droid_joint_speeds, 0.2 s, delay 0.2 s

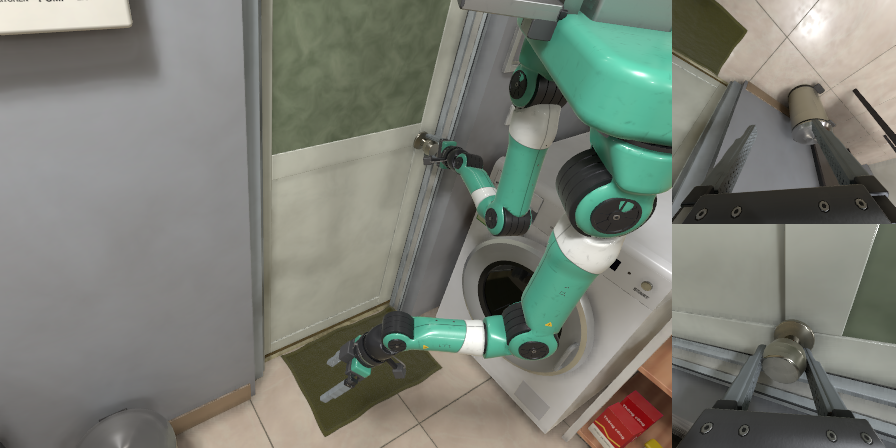R joints 72 -20 118 12 -26 78, 143 -568 859, 38 -88 -30, 11 -27 96, 52. L joints 0 -9 90 0 -52 0, 328 200 640, 48 0 -88, 0 100 0, 80. Torso joints 232. Base. Camera 320 744 1538, 5 -77 -63, -98 -15 10

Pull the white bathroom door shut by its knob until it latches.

[0.02, 0.00, 0.01, 0.04, -0.01, -0.04, 0.00, -0.03, 0.00, -0.01, -0.01, 0.00, 0.03, 0.00, 0.000, 0.000, 0.000, 0.00]
